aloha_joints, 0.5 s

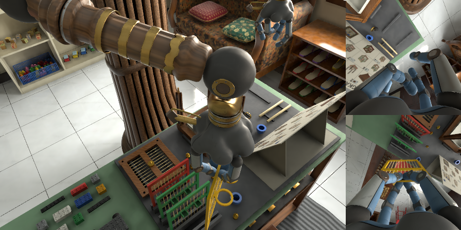R joints 36 98 -105 72 102 -78 -43, 830 -282 429, 1 0 -100, 24 97 0, 7, tips 0 -14 178, 12 -2 178, -2 13 178, -13 1 178. L joints 74 104 -116 135 81 -61 65, 460 363 342, 0 0 -100, -100 -9 0, 55, tips 0 37 179, -26 0 114, 0 -37 179, -35 0 179. Torso joints 540. Base. Camera 1054 -528 973, -58 35 -73, 58 81 -7
[1.291, 1.817, -2.031, 2.353, 1.415, -1.072, 1.139, 0.28, 0.000, 0.037, 0.179, -0.026, 0.000, 0.114, 0.000, -0.037, 0.179, -0.035, 0.000, 0.179, 0.636, 1.712, -1.835, 1.264, 1.782, -1.358, -0.745, 0.04, 0.000, -0.014, 0.178, 0.012, -0.002, 0.178, -0.002, 0.013, 0.178, -0.013, 0.001, 0.178, 0.540, 0.000, 0.000, 0.000]

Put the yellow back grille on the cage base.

[1.291, 1.816, -2.032, 2.353, 1.415, -1.072, 1.139, 0.28, 0.000, 0.037, 0.179, -0.026, 0.000, 0.113, 0.000, -0.037, 0.179, -0.035, 0.000, 0.179, 0.649, 1.765, -1.773, 1.432, 1.792, -1.397, -1.065, 0.00, 0.000, -0.004, 0.172, -0.002, 0.007, 0.170, 0.004, -0.003, 0.168, 0.002, -0.006, 0.169, 0.541, 0.000, 0.000, 0.000]
